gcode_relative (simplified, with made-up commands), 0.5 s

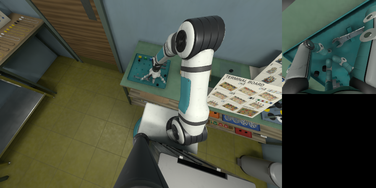R 474 219 26, 0 0 -100, 99 13 0, 20, tips 0 -18 133, 112 -36 129, 10 14 133, -10 14 132, -112 -36 129. Base. Camera -4 204 818, 35 10 -93, 28 -96 0

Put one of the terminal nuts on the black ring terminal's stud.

G91 G1 X-0.5 Y1.6 Z-20.7 A0.0 B0.0 C0.0 S19.5
